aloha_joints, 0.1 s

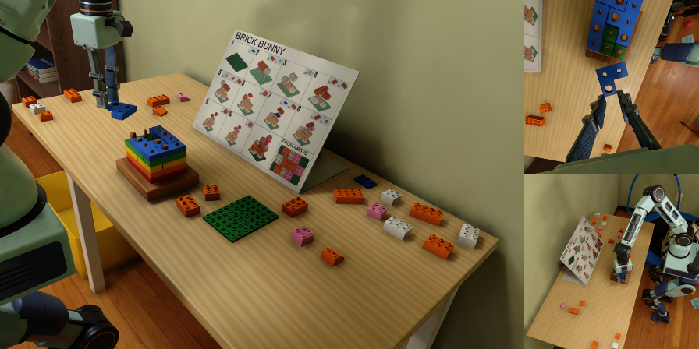R joints 0 38 62 108 -39 58 -42, 342 335 160, -1 1 -100, -85 -52 0, 27. Torso joints 294. Base. Camera -1 -557 539, 59 61 -53, 75 -66 7
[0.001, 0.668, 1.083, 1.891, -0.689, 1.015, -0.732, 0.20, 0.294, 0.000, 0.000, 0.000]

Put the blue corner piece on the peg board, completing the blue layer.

[0.070, 0.667, 1.133, 1.934, -0.710, 1.014, -0.894, 0.13, 0.294, 0.000, 0.000, 0.000]
